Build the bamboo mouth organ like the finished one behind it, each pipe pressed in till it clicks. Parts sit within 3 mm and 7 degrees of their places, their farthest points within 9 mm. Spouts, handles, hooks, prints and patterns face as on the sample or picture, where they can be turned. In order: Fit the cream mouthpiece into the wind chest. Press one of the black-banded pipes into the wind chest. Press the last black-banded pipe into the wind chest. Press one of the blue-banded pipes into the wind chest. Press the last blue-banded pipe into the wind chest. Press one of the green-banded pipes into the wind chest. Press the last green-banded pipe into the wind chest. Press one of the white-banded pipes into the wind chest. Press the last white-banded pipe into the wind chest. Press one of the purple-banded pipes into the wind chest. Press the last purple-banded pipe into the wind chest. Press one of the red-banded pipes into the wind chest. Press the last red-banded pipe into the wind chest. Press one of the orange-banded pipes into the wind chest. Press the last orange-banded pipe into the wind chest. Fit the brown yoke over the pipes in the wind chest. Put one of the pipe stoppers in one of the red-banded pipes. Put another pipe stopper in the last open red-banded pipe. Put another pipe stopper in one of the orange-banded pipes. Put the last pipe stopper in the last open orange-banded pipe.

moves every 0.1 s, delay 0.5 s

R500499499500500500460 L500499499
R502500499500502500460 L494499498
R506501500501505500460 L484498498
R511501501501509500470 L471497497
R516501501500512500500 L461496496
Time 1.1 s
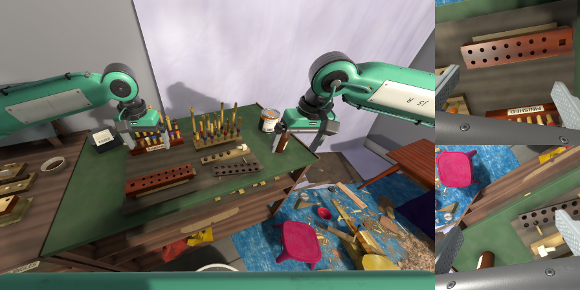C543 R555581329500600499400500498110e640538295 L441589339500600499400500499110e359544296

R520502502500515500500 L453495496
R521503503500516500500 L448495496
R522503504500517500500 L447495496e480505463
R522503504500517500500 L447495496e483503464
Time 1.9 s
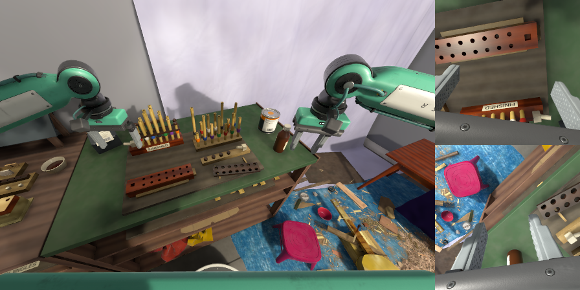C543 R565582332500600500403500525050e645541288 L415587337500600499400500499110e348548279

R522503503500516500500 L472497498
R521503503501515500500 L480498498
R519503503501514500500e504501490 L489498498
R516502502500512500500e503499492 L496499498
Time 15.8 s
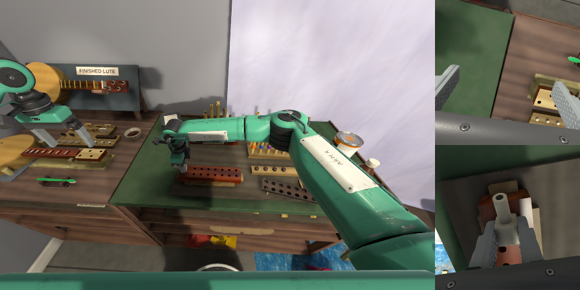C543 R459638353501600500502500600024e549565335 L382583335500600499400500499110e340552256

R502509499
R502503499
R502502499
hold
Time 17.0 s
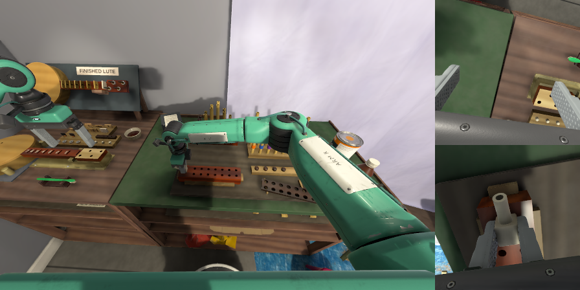C543 R459640353501600500502500600024e549566335 L382583335500600499400500499110e340551256

hold
R501500499
hold
hold
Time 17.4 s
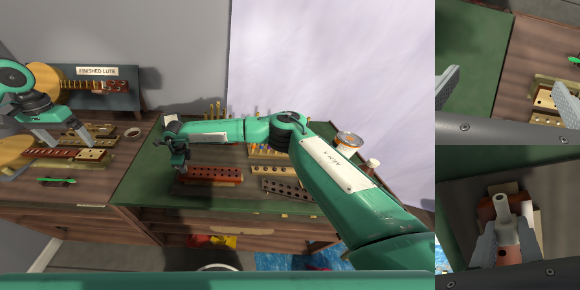C543 R459640353501600500502500600024e549566335 L382583335500600499400500499110e340551256

R501497499
R501490499
R502483499
R503480499
R506481501
R514481506
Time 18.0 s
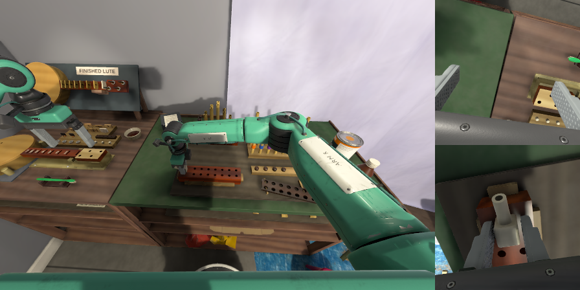C543 R459640353501600499502501600032e549566334 L382583335500600499400500499110e340551256

R523480512
R532479517
R539477520
R542476522
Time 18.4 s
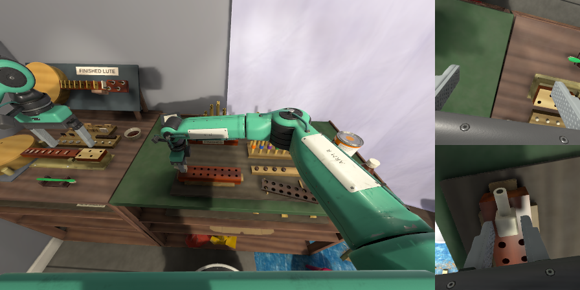C543 R459634353501600500502500600032e550563335 L382583335500600499400500499110e340551256

R543477523
R543478523500500500500
R543479522
R543479522
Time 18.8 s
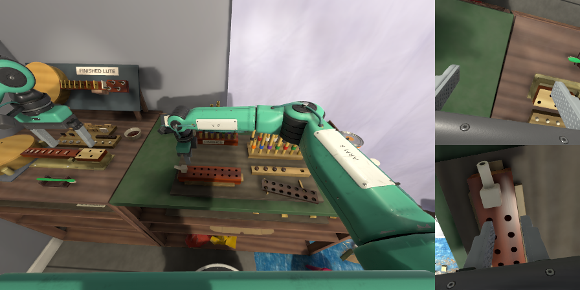C543 R468626358501600500502500600032e558558336 L382583335500600499400500499110e340551256

R543478523
R542479522
R541479521
R536481519
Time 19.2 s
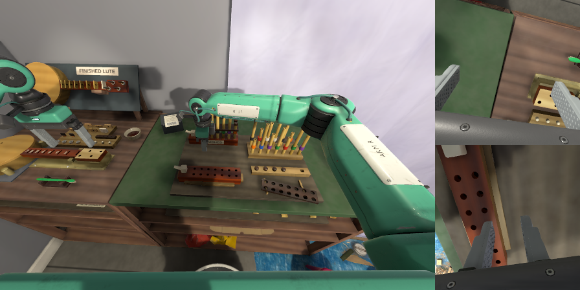C543 R486616369501600499502500600032e573553335 L382583335500600499400500499110e340552255

R532484516
R532484517
R535482519
R539481520
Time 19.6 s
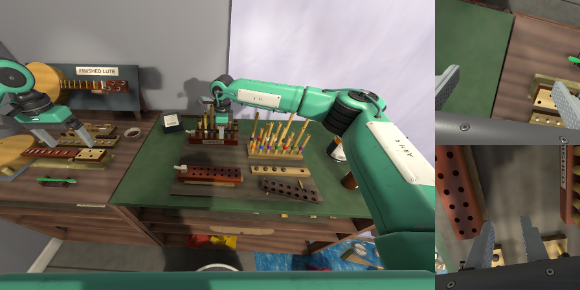C543 R504607379501600499502501600032e585549333 L382583335500600499400500499110e340552255

R541481521
R539483521
R535487519501500500500
R528493515
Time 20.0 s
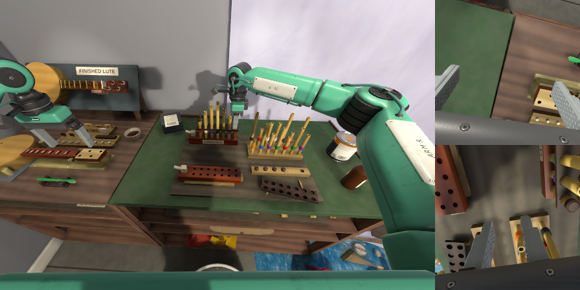C543 R519600388501600499502501600032e592546331 L382583335500600499400500499110e340552255

R522499511
R513507506
R506513502
R502515499
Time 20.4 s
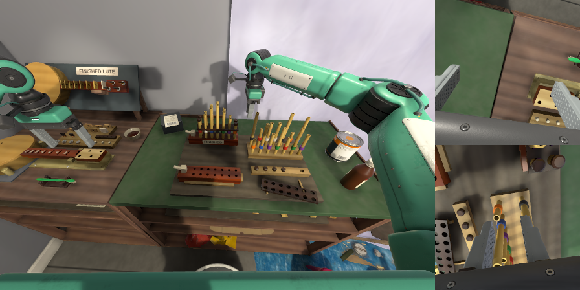C543 R535592398501600499502501600032e597543328 L382583335500600499400500499110e339552255

R501514499
R501510498
hold
hold
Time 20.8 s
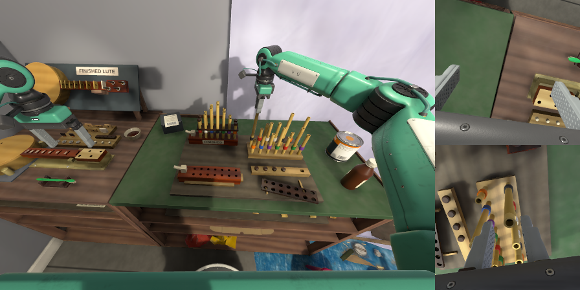C543 R544592404501600500502500600032e599544328 L381583335500600499400500499110e339552255

hold
R501499499500500500468
R501499500
hold
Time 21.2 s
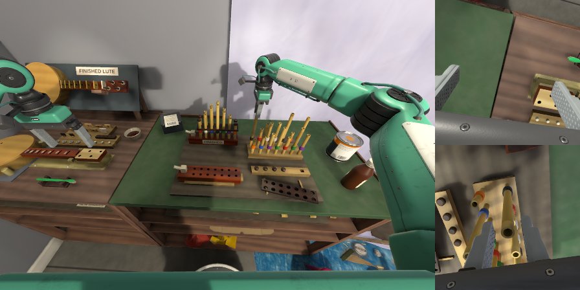C543 R545598404501600500502500600032e599546328 L382583335500600499400500499110e339552255

hold
hold
hold
R502496499
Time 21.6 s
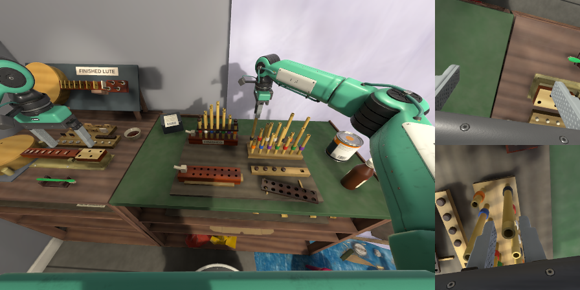C543 R545598404501600500502500600017e599547328 L382583335500600499400500499110e339552255

R502488499
R500482497
R496482494
R490484488
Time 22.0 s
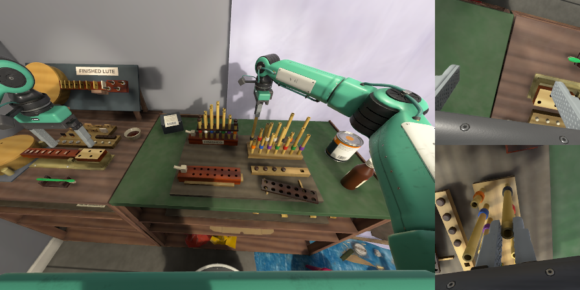C543 R545598404501600500502500600014e599546328 L382583335500600499400500499110e339552255

R481485480e499490498
R474487472
R468488467
R467489466
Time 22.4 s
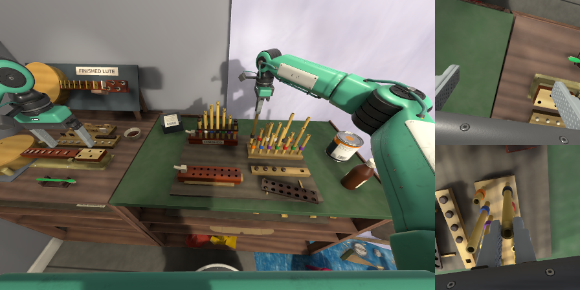C543 R544593404501600500502500600014e599545328 L382583335500600499400500499110e339552255

R469492468
R470493470
R468493468
R465493465
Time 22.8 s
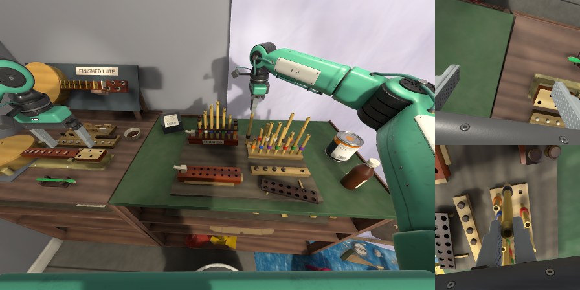C543 R535587394501600500502500600014e599540327 L381583335500600499400500499110e339552255

R464493464
R464494464
R466497465
R470501469e482495504
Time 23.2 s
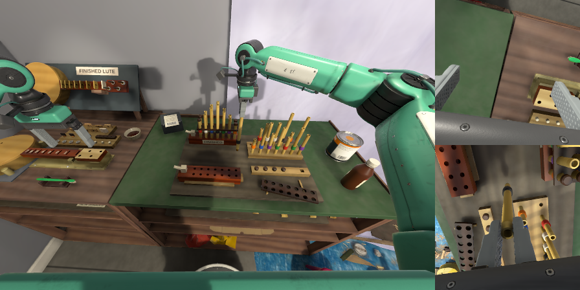C543 R521584381501600500502500600014e597538327 L382583335500600499400500499110e340552255

R477505476
R485508483
R492511490
R497510495
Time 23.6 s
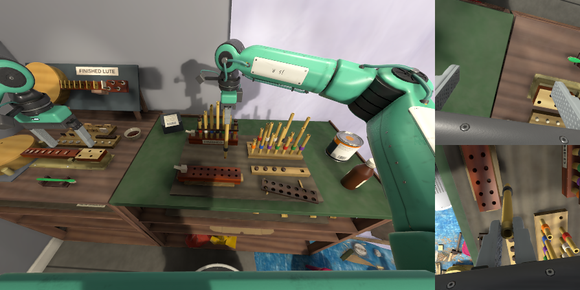C543 R505581365501600500502500600014e591535329 L382583335500600499400500499110e340552255

hold
hold
hold
R502500499
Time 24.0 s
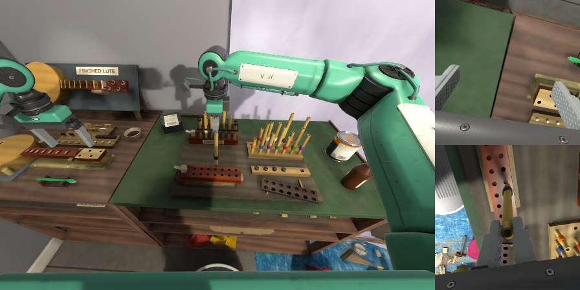C543 R495584356501600500502500600014e585534330 L382583335500600499400500499110e340551256

R502503499
R502505499
R501504499
R501503499
R501503499
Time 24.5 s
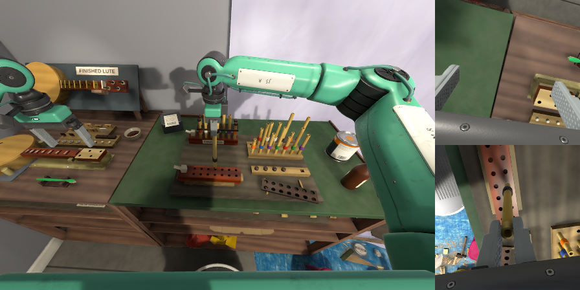C543 R495586356501600500502500600014e585535331 L382583335500600499400500499110e340551256

R501504499
R502504499
hold
hold
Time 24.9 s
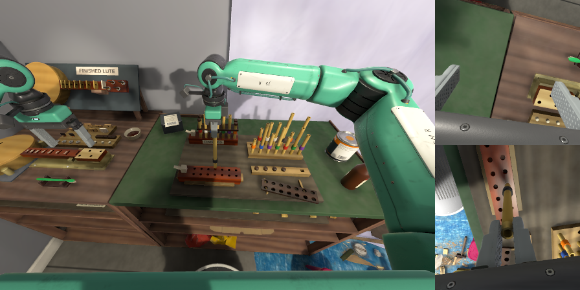C543 R495588356501600500502500600014e585536331 L382583335500600499400500499110e340551255

hold
R501501498
R501505498
R501508498
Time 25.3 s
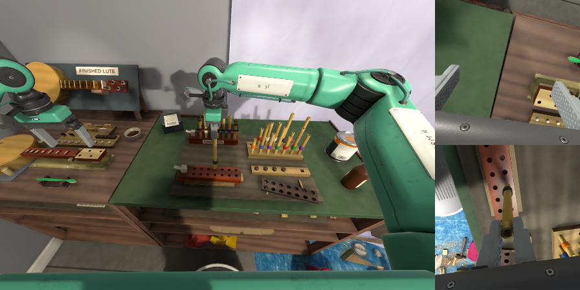C543 R495590356501600500502500600014e585537331 L382583335500600499400500499110e340551256

R501511499
R501514499
R501520499
R501521500
hold
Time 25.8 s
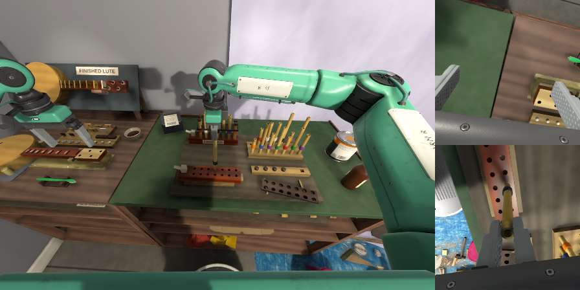C543 R495592356501600500502500600014e585538331 L382583335500600499400500499110e340551256

hold
hold
hold
R502511499
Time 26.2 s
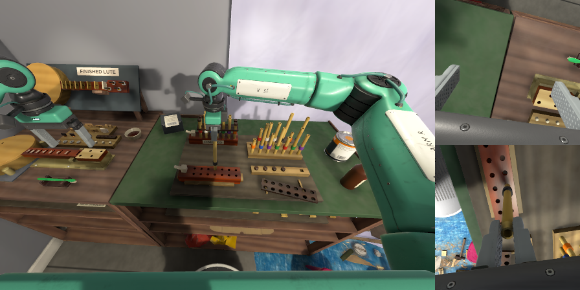C543 R495593357501600501502499600014e585539333 L382583336500600499400500499110e340552257

R502503499
R502501499
hold
hold
hold
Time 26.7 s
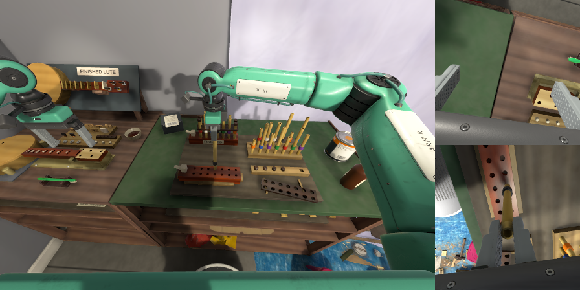C543 R495593357501600500502500600014e585539333 L382583336500600499400500499110e340552257

R501500499500500500513
hold
R501499499
R501496499
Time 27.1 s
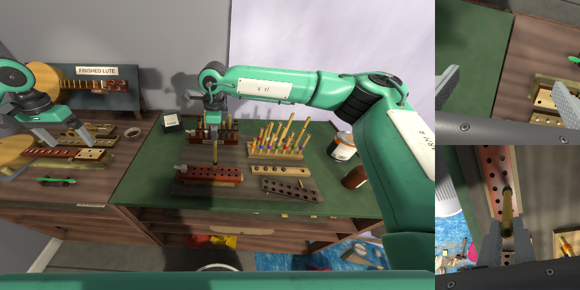C543 R495592356500600500502500600014e585539331 L382583335500600499400500499110e340551256

R501489498
R503484498
R507484501
R514487506
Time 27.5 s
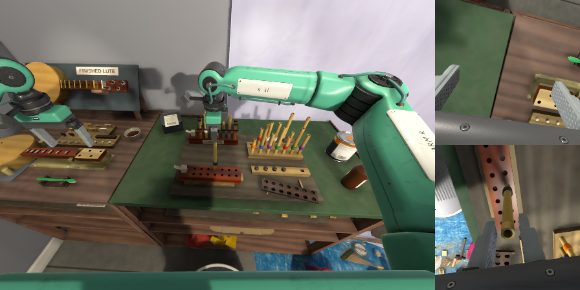C543 R495593356501600500502500600027e585539331 L382583335500600499400500499110e340551256

R525491512500499500500
R535493516500498500500
R542494520500496500500
R546495522500495500500
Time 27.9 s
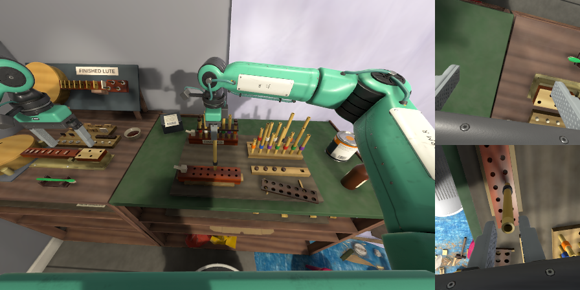C543 R495589355501600500502500600027e585537331 L382583335500600499400500499110e340551256

R547497522500494500500e527502489
R546498522501494500500
R545498522501494500500
R545498521500495500500
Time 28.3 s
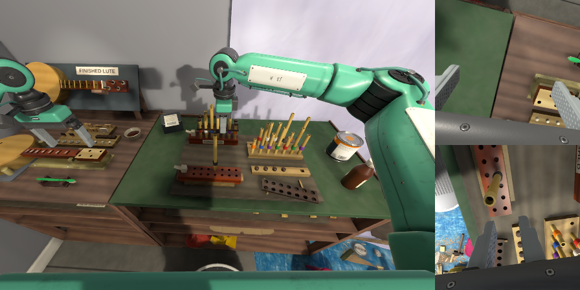C543 R505585361501600500501500600027e592536329 L382583335500600499400500499110e340551256

R545498522500495500500
R545499522500494500500
R543499520500494499500
R541500518500495499500
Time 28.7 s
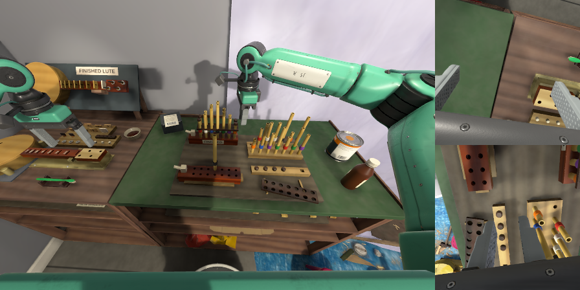C543 R524583371500600500492500600027e605537324 L382583335500600499400500499110e340551255

R542502518501495500500
R545504520501495500500e510504494
R547506520500494500500e506502497
R547507520500494500500
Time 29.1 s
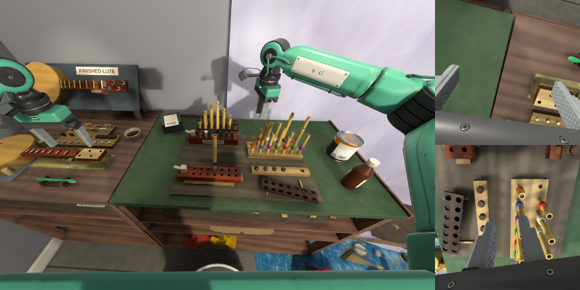C543 R543583382500600500483500599027e613539320 L382583335500600499400500499110e339551255

R543508518501496500500
R538509516501497500500
R530511512
R522512509
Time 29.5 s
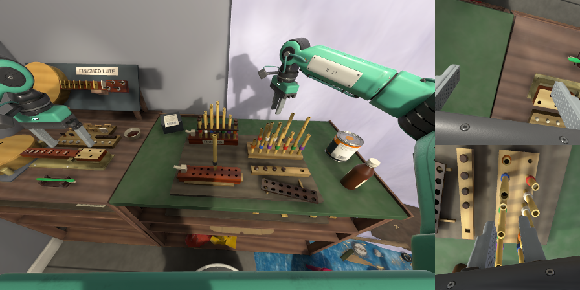C543 R562584391500600500476500597027e618541317 L381583335500600499400500499110e339552255

R513515505
R505516501
R501515499
R500513499
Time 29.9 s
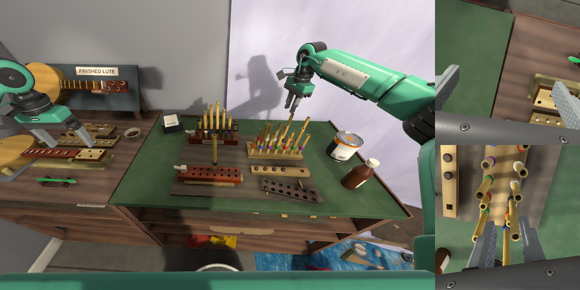C543 R580588400500600500469500595027e621543316 L381583335500600499400500499110e339552255

R501508499
hold
hold
R500499498
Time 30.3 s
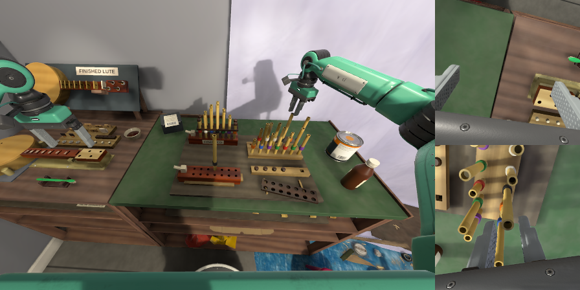C543 R586595403500600500468500595027e621547316 L381583335500600499400500499110e339552255

R500499498500500500473
hold
hold
hold
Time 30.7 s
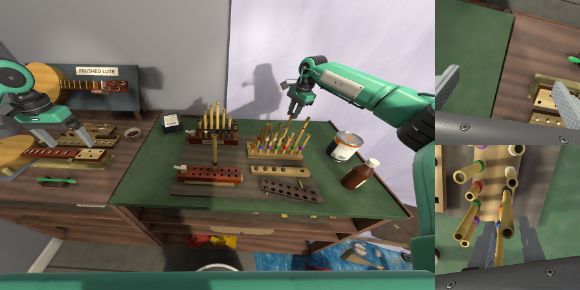C543 R586598403500600500468500595027e621548316 L381583335500600499400500499110e339552255

hold
hold
R501498499
R501490499
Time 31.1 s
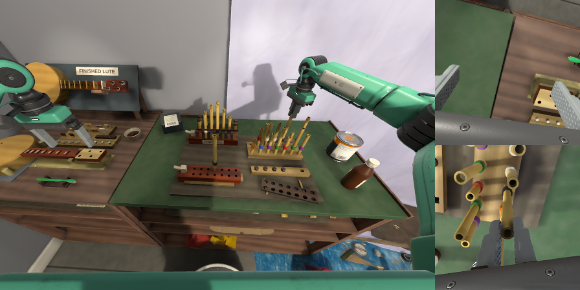C543 R586598402500600500468500595014e621548316 L381583335500600499400500499110e339552255

R500481498
R500473498
R500467497
R500458495500498500500
R500452491500496500500
R500450486500494500500
R500454480500492500500
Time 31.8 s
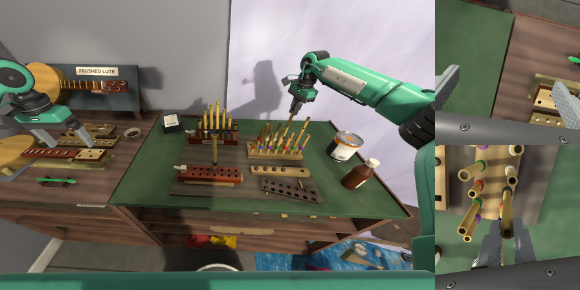C543 R586593402500600500468500595014e621547315 L381583335500600499400500499110e339552255

R498463473500492500500e508483489
R497473468500492500500e513486485
R492483465500493500500e514487483
R486491465499493500500e512490485
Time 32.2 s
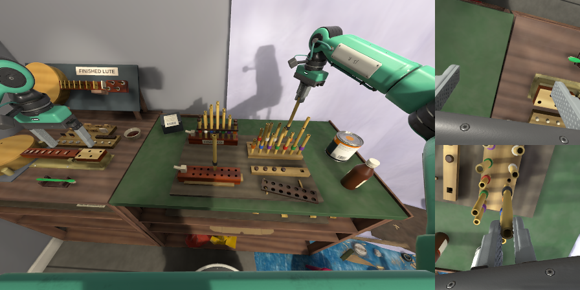C543 R586575400500600500465500594014e620539315 L381583335500600499400500499110e339552255

R475498468499492500500e506494492
R465504472499491500500
R458508475499491500500
R454510476500491501500
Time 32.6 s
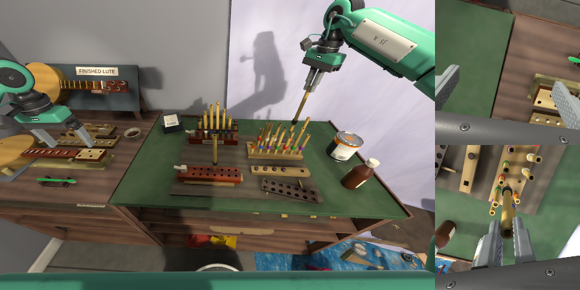C543 R585560389500600501454500589014e625532309 L381583335500600499400500499110e339552255

R452510477500490501500
R453510478500490500500
R453510478500490500500
R453510478499491501500e480497515
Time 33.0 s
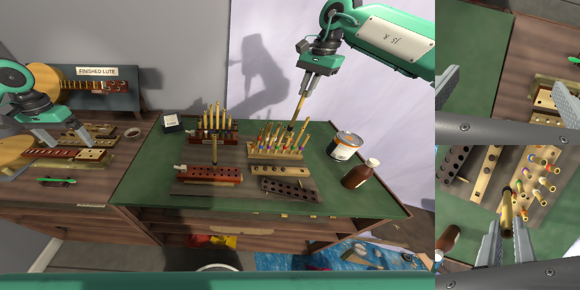C543 R572560376501600500443500582014e629529305 L381583335500600499400500499110e339552256

R453510478499491501500
R453510479500490500500
R453511479500490500500
R453511480500491501500
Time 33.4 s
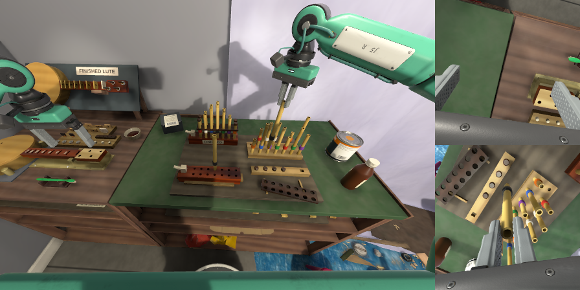C543 R552565366501600500431500573014e624529309 L381583335500600499400500499110e339552256

R453512482500492501500e468499518
R453513484500493500500
R454514487500495500500
R457516492
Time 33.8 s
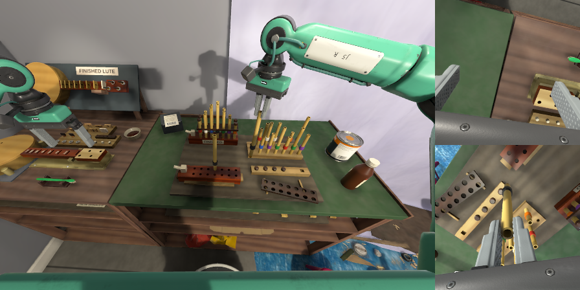C543 R531569357501600500421501562014e615528316 L381583335500600499400500499110e339551256

R465518496
R475519498
R487518499
R496515499
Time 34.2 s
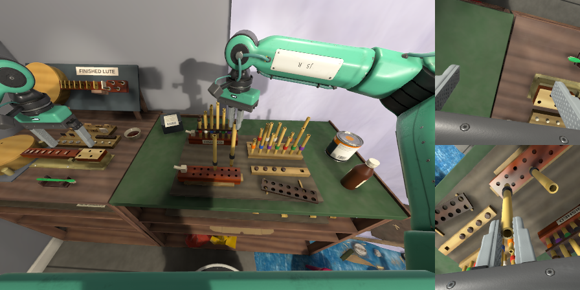C543 R510575349501600500415501552014e601528323 L382583335500600499400500499110e339552256

R501508499
hold
hold
hold
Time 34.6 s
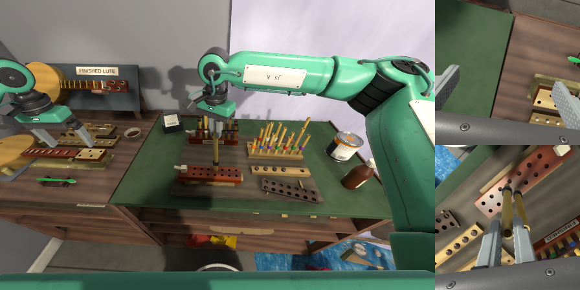C543 R496584348501600499414501552014e588531329 L382583335500600499400500499110e340551256

R500500498
R500502499
R501504499
R501504499
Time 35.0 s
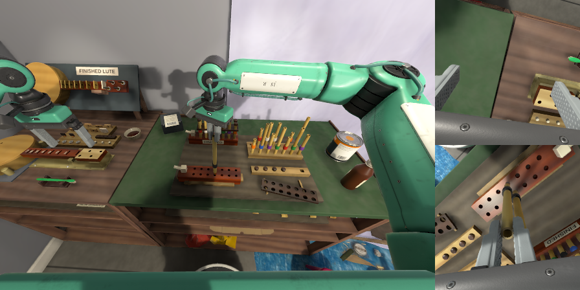C543 R495587348500600500414501552014e586533330 L382583335500600499400500499110e340552256

R501503499
R501503499
R501504498
R501504498
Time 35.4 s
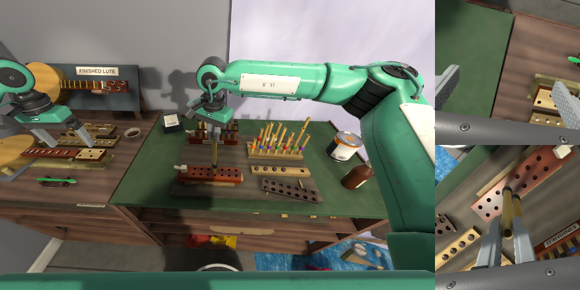C543 R495588348501600500414501552014e586534330 L382583335500600499400500499110e340552256

hold
hold
hold
R502502499
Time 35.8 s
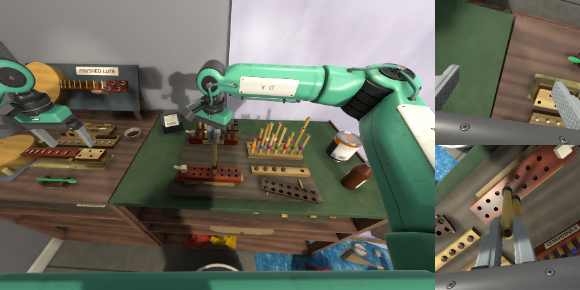C543 R495590348500600500414501552014e586535330 L382583335500600499400500499110e340552256

R503505499500500501500
R502509499e502502500
R502512499e500504501
R501516499
R501522499
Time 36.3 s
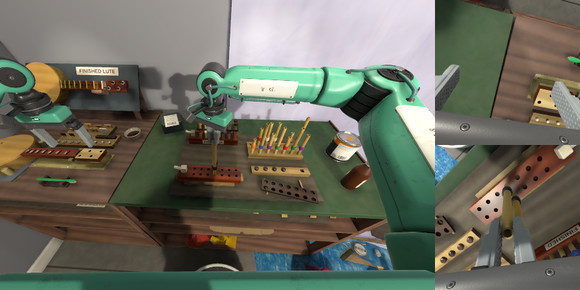C543 R495591348500600500414501552014e586535330 L382583335500600499400500499110e340552256

R501523500
R502519500
R502507500
R502498499
